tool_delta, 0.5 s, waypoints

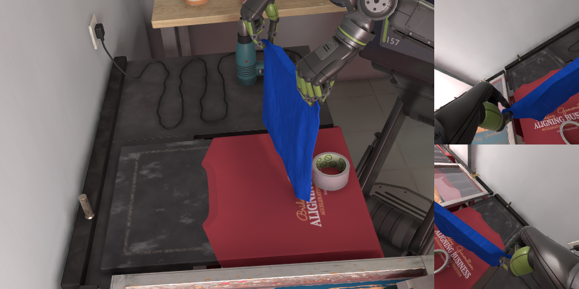R 66 625 1059, 19 98 -8, -92 15 -36, 0, tips 16 38 123, 16 57 124, 7 45 62, -10 43 56, -22 42 51. L 146 605 793, 4 100 0, 97 -4 23, 0, tips 15 -40 123, 16 -56 124, 7 -45 63, -10 -43 56, -22 -42 51. Camera 946, -6 66 74, 100 8 0

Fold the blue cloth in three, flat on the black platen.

R500500500t501511496i501489496m500500500r500500501l500500500 L500500500t502490496i502510496m500500500r500501500l501501501
